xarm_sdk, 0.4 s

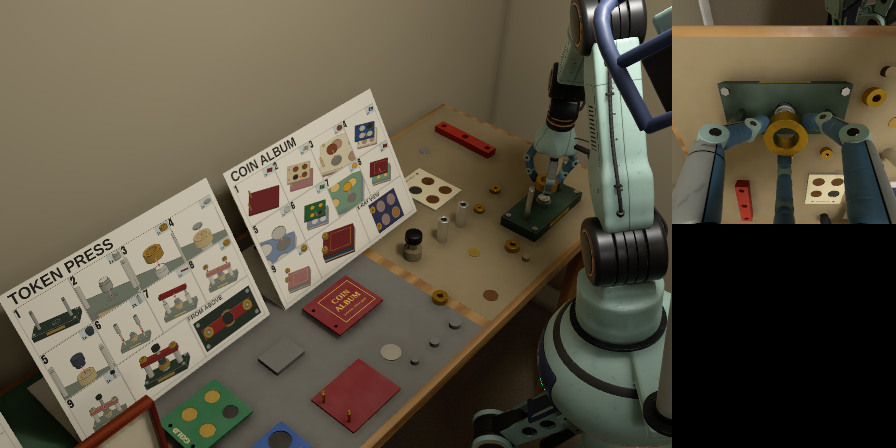R 20 -402 88, 0 0 -100, 92 39 0, 42, tips 0 -27 146, 27 15 146, -24 15 146. Base. Camera 343 1015 1132, 8 -76 -65, -99 -10 0
arm.set_servo_cartesian([20.4, -401.7, 87.5, 180.0, 0.3, 113.1])
arm.set_gripper_position(249)
arm.move_thumb(0.0, -27.2, 146.4)
arm.move_index(26.5, 15.4, 146.3)
arm.move_middle(-24.5, 14.9, 145.9)
base.move(0.0, 0.0, 0.0)

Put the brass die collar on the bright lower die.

arm.set_servo_cartesian([20.6, -402.8, 75.6, 180.0, 0.3, 113.1])
arm.set_gripper_position(160)
arm.move_thumb(0.0, -12.7, 141.1)
arm.move_index(9.0, 3.9, 138.2)
arm.move_middle(-7.1, 5.4, 138.1)
